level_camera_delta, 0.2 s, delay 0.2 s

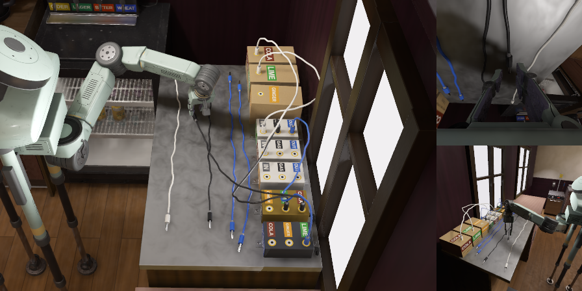R -47 1367 1427, -17 91 37, -96 -7 -28, 27. Base. Camera 1433, 2 74 67, 100 -3 0

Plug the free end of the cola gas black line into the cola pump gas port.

R500514498502499500500 B500500500
